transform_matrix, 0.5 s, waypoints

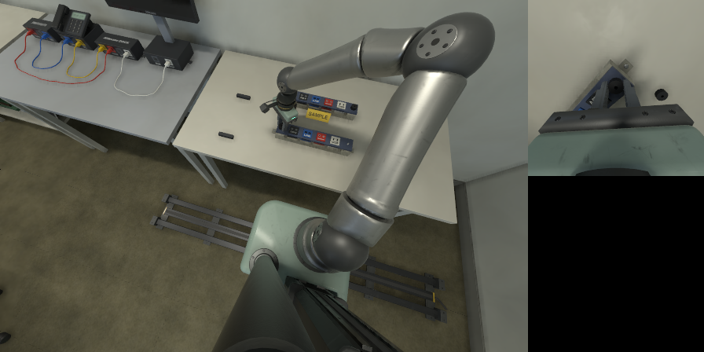R 469 231 55, 0 0 -100, 68 74 0, 27. Base. Camera -14 166 687, 35 11 -93, 29 -96 0
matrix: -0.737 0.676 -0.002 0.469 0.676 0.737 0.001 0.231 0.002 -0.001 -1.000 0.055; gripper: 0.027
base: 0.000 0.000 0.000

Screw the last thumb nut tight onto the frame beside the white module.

matrix: -0.733 0.680 -0.003 0.470 0.680 0.733 0.002 0.233 0.003 -0.001 -1.000 0.061; gripper: 0.044
